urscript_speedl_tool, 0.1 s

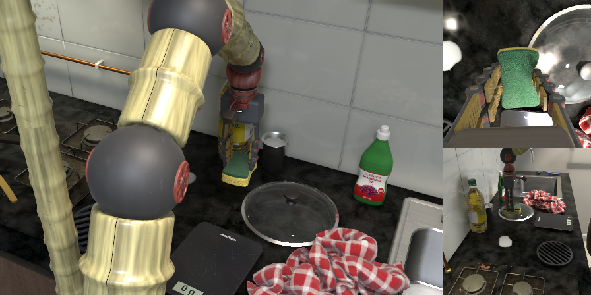R 58 737 1005, 0 100 -1, 94 0 -35, 47. Camera 856, 1 57 82, 100 -2 0

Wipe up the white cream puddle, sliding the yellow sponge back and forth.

speedl(in_tool([0.048, -0.224, 0.066, 0.01, -0.03, -0.18]), a=5)
rq_move(168)
